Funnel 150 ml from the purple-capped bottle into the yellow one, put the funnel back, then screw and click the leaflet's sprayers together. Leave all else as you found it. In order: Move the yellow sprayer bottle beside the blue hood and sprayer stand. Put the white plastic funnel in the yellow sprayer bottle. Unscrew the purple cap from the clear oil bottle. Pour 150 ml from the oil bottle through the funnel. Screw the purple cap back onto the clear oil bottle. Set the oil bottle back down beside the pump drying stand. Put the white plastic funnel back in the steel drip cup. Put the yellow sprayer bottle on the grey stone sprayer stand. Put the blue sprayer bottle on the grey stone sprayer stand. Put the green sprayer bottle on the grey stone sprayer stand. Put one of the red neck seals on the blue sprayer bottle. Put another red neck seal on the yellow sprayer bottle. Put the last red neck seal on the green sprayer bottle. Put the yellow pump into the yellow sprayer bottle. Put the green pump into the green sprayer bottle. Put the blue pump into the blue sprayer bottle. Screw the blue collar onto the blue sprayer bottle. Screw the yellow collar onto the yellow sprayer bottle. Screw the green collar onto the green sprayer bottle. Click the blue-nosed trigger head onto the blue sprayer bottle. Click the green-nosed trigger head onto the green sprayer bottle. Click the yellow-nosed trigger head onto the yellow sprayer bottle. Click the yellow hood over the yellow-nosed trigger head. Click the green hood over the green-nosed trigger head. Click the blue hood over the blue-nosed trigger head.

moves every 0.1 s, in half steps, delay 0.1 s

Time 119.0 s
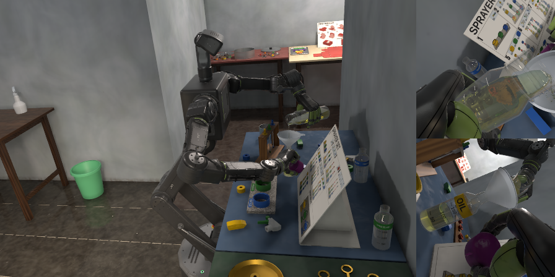C524 R570680567566568532518444581047t515516624i523578626m507578625r490543556l478542551e471634504 L593653612496600497440500580025t515486623i523440627m506452624r488443620l473426609e577632705

hold
hold
hold
L498496503501500498500
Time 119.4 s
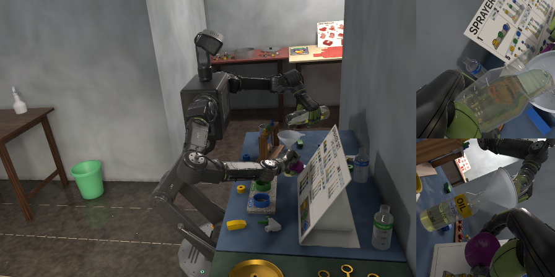C524 R570680567566568532518444581047t515516624i523578626m507578625r490543556l478542551e471634504 L593653612496600497440500580025t515486623i523440627m506452624r488443620l473426609e577632705

hold
hold
hold
hold
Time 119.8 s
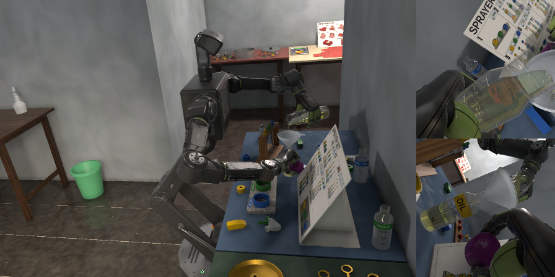C524 R570680567566568532518444581047t515516624i523578626m507578625r490543556l478542551e471634504 L593653612496600497440500580025t515486623i523440627m506452624r488443620l473426609e577632705

Rt505541486i498478495m499478493
hold
hold
hold
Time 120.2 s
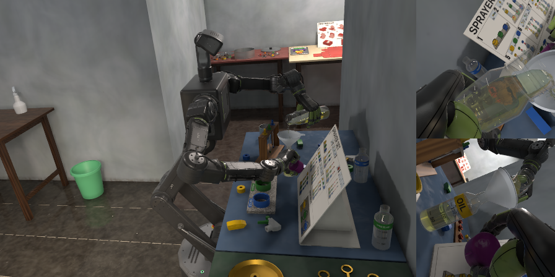C524 R570680567566568532518444581047t515516624i524578626m507578625r490543556l478542551e471634504 L593653612496600497440500580025t515486623i523440627m506452624r488443620l473426609e577632705

hold
L499500502498498503500
L499504502494498505500
L498504503494500505500
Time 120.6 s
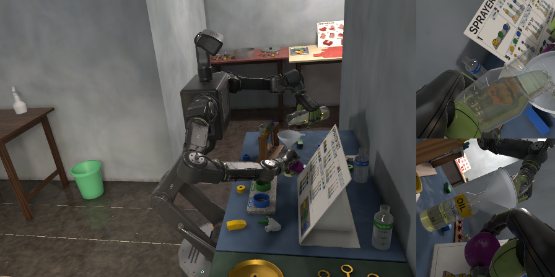C524 R570680567566568532518444581047t516516624i524578626m507578625r490543556l478542551e471634504 L593654612494600496439499579025t515486623i523440627m506452624r488443620l473426609e577632705

L498502503497502505500
L498502503498500503500
L497500501499500502500
hold
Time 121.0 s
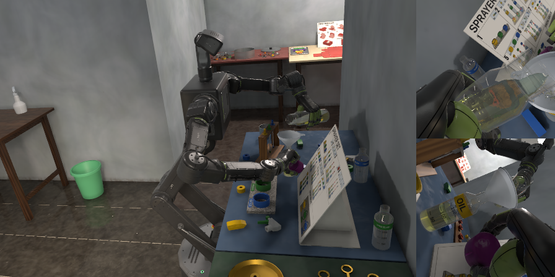C524 R570680567566568532518444581047t516516624i524578626m507578625r490543556l478542551e471634504 L593655612490599493439500579025t515486623i523440627m506452624r488443620l473426609e576634706

hold
hold
hold
hold
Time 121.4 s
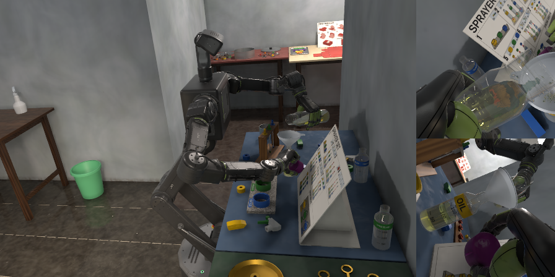C524 R570680567566568532518444581047t516516624i524578626m507578625r490543556l478542551e471634504 L592655612490599493439500580025t515486623i523440627m506452624r488443620l473426609e576634706

hold
hold
hold
hold
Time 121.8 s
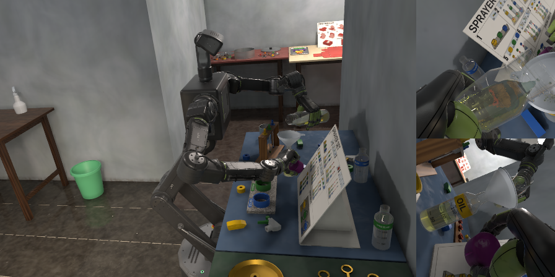C524 R570680567566568532518444581047t516516624i524578626m507578625r490543556l478542551e471634504 L592655612490599493439500580025t515486623i523440627m506452624r488443620l473426609e576634706

hold
hold
hold
hold
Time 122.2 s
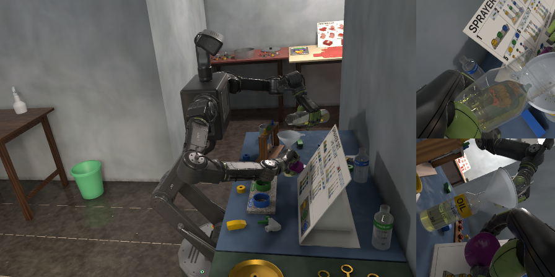C524 R570680567566568532518444581047t516516624i524578626m507578625r490543556l478542551e471634504 L592655612490599493439500580025t515486623i523440627m506452624r488443620l473426609e576634706

hold
hold
hold
hold
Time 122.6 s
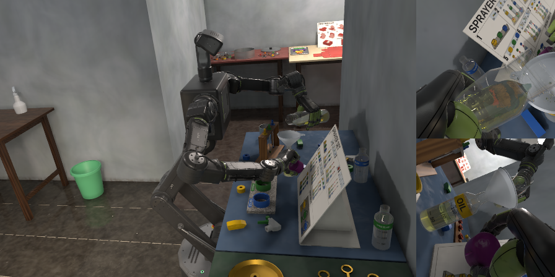C524 R570680567566568532518444581047t516516624i524578626m507578625r490543556l478542551e471634504 L592655612490599493439500580025t515486623i523440627m506452624r488443620l473426609e576634706

hold
hold
hold
hold
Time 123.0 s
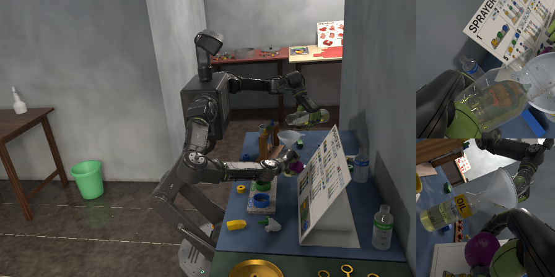C524 R570680567566568532518444581047t516516624i524578626m507578625r490543556l478542551e471634504 L592655612490599493439500580025t515486623i523440627m506452624r488443620l473426609e576634706

hold
hold
hold
hold
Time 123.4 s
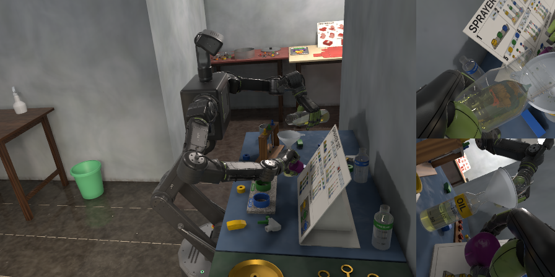C524 R570680567566568532518444581047t516516624i524578626m507578625r490543556l478542551e471634504 L592655612490599493439500580025t515486623i523440627m506452624r488443620l473426609e576634706

hold
hold
hold
hold
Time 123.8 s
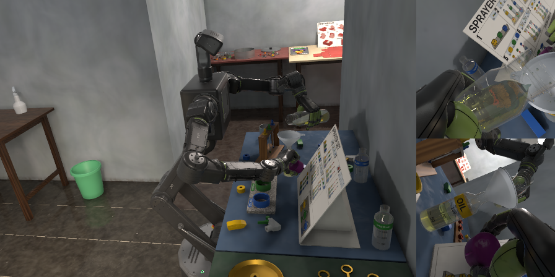C524 R570680567566568532518444581047t516516624i524578626m507578625r490543556l478542551e471634504 L592655612490599493439500580025t515486623i523440627m506452624r488443620l473426609e576634706

hold
hold
hold
hold
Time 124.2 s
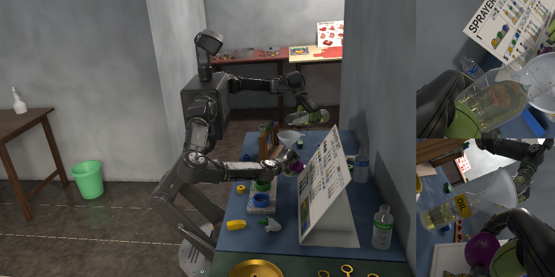C524 R570680567566568532518444581047t516516624i524578626m507578625r490543556l478542551e471634504 L592655612490599493439500580025t515486623i523440627m506452624r488443620l473426609e576634706

Rt503541486
hold
hold
hold
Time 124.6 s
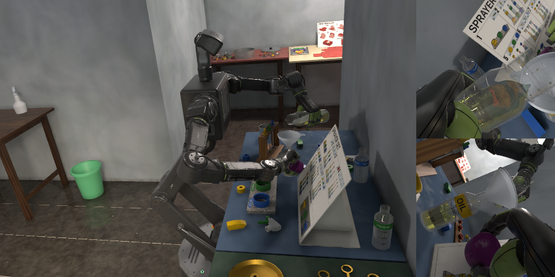C524 R570680567566568532518444581047t515516624i524578626m507578625r490543556l478542551e471634504 L592655612490599493439500580025t515486623i523440627m506452624r488443620l473426609e576634706

hold
hold
hold
hold
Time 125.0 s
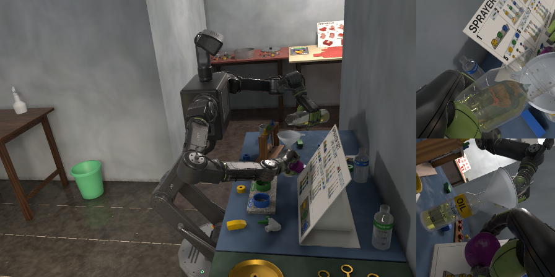C524 R570680567566568532518444581047t515516624i524578626m507578625r490543556l478542551e471634504 L592655612490599493439500580025t515486623i523440627m506452624r488443620l473426609e576634706

hold
hold
hold
hold
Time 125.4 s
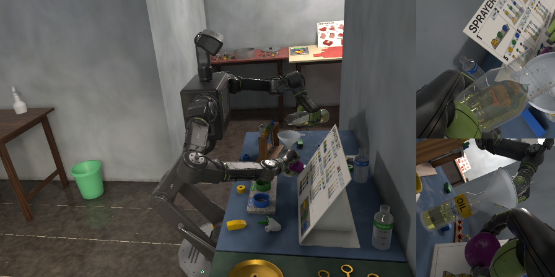C524 R570680567566568532518444581047t515516624i524578626m507578625r490543556l478542551e471634504 L592655612490599493439500580025t515486623i523440627m506452624r488443620l473426609e576634706

hold
hold
hold
hold
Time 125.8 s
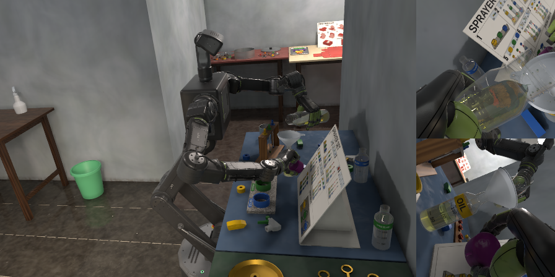C524 R570680567566568532518444581047t515516624i524578626m507578625r490543556l478542551e471634504 L592655612490599493439500580025t515486623i523440627m506452624r488443620l473426609e576634706

hold
hold
hold
hold
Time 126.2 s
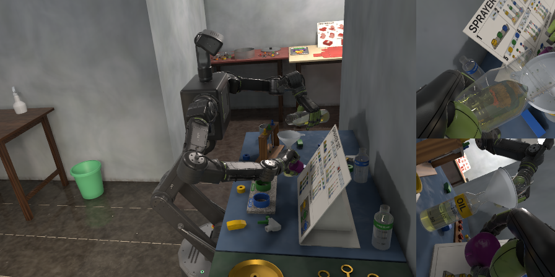C524 R570680567566568532518444581047t515516624i524578626m507578625r490543556l478542551e471634504 L592655612490599493439500580025t515486623i523440627m506452624r488443620l473426609e576634706

hold
hold
hold
hold
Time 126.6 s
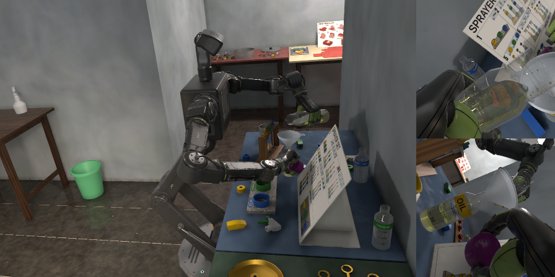C524 R570680567566568532518444581047t515516624i524578626m507578625r490543556l478542551e471634504 L592655612490599493439500580025t515486623i523440627m506452624r488443620l473426609e576634706

hold
hold
hold
hold
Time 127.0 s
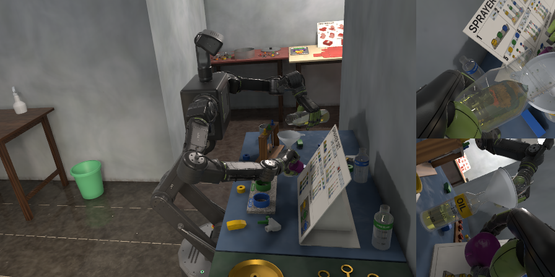C524 R570680567566568532518444581047t515516624i524578626m507578625r490543556l478542551e471634504 L592655612490599493439500580025t515486623i523440627m506452624r488443620l473426609e576634706

Rt505541486
hold
hold
L499494504
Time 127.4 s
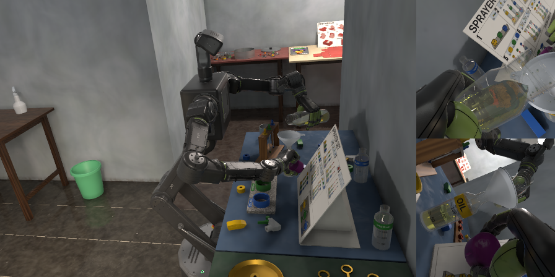C524 R570680567566568532518444581047t515516624i524578626m507578625r490543556l478542551e471634504 L592655612490599493439500580025t515486623i523440627m506452624r488443620l473426609e576634706

L498492506501500498500
L499490504502500497500
L498490503503500495500
L498492503503500495500
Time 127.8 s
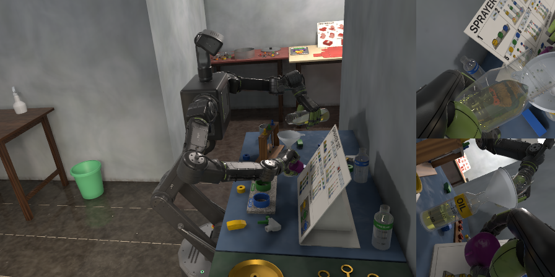C524 R570680567566568532518444581047t516516624i524578626m507578625r490543556l478542551e471634504 L593654612491599494439500580025t515486623i523440627m506452624r488443620l473426609e576634706

L499492502503500495500
L499492502
L498492503502500497500
L498492503503500495500
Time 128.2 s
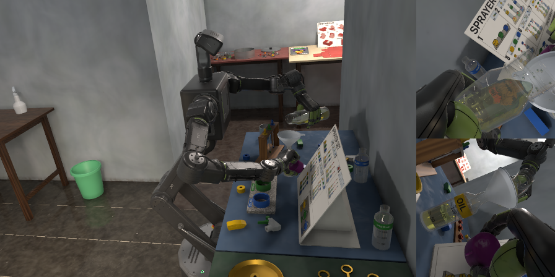C524 R570680567566568532518444581047t516516624i524578626m507578625r490543556l478542551e471634504 L593653612494600496439500580025t515486623i523440627m506452624r488443620l473426609e576633705

L499492502503500495500
hold
L498494503501500498500
hold
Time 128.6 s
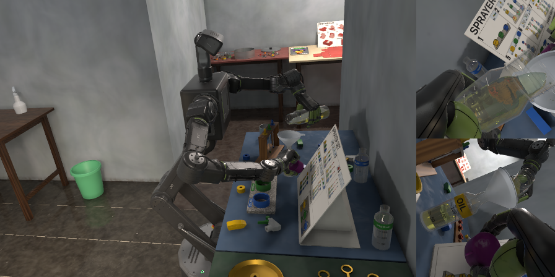C524 R570680567566568532518444581047t516516624i524578626m507578625r490543556l478542551e471634504 L593653612496600497439500580025t515486623i523440627m506452624r488443620l473426609e577632705

L498496503501500498500
L499496502
hold
hold
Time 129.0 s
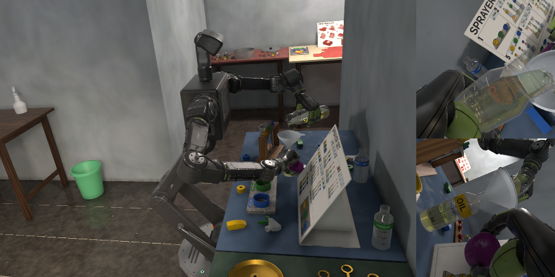C524 R570680567566568532518444581047t516516624i524578626m507578625r490543556l478542551e471634504 L593653612496600498440499580025t515486623i523440627m506452624r488443620l473426609e577631704

hold
hold
L498496503499500497500
hold
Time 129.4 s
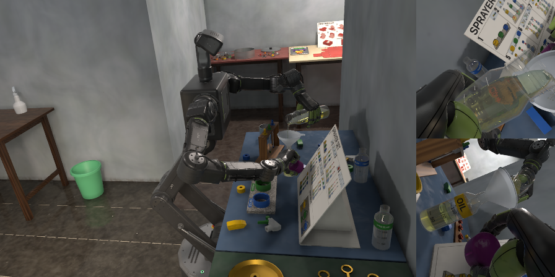C524 R570680567566568532518444581047t516516624i524578626m507578625r490543556l478542551e471634504 L593653612496600498440500580025t515486623i523440627m506452624r488443620l473426609e577631704

hold
hold
hold
hold
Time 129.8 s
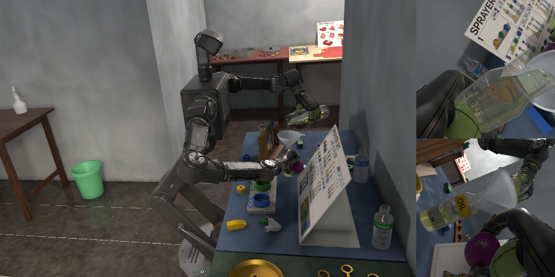C524 R570680567566568532518444581047t516516624i524578626m507578625r490543556l478542551e471634504 L593653612497600498439500580025t515486623i523440627m506452624r488443620l473426609e577631705

L499494502
L499494502501500498500
hold
L498496503
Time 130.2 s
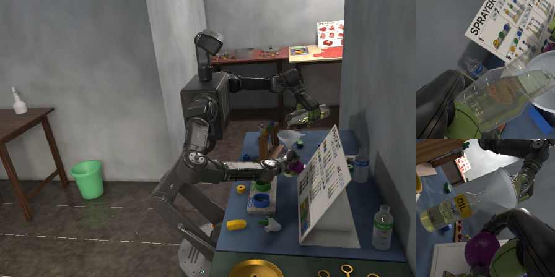C524 R570680567566568532518444581047t516516624i524578626m507578625r490543556l478542551e471634504 L593652612497600498440500580025t515486623i523440627m506452624r488443620l473426609e577631704

hold
hold
hold
hold
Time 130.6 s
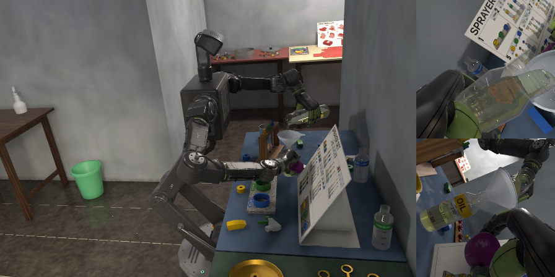C524 R570680567566568532518444581047t516516624i524578626m507578625r490543556l478542551e471634504 L593652612497600498440500580025t515486623i523440627m506452624r488443620l473426609e577631704

hold
L498496503501500498500
hold
hold
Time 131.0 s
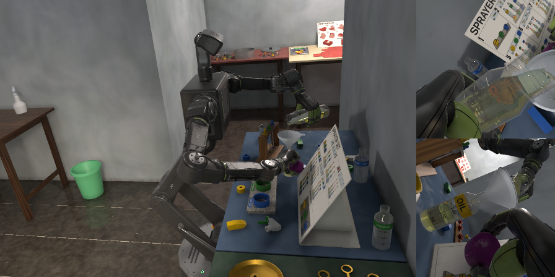C524 R570680567566568532518444581047t516516624i524578626m507578625r490543556l478542551e471634504 L593652612498600498439500580025t515486623i523440627m506452624r488443620l473426609e577631704

hold
L499494502
Rt503541487
L499498502500500500500
